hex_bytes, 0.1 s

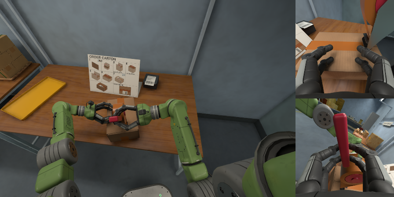R -130 482 286, -98 18 -9, -16 -46 87, 15, tips 18 -16 146, 18 15 146, -18 17 146, -18 -14 146. L -228 661 433, 89 42 18, 19 0 -98, 60, tips 18 38 146, 18 -38 147, -18 -39 147, -18 37 146. Base. Camera 803, 0 77 64, 100 0 0

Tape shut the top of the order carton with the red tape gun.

800800800800800800FFF80080080080080080080080080080080080D80080080080080080085680080080080080080080080080080080C802800800800
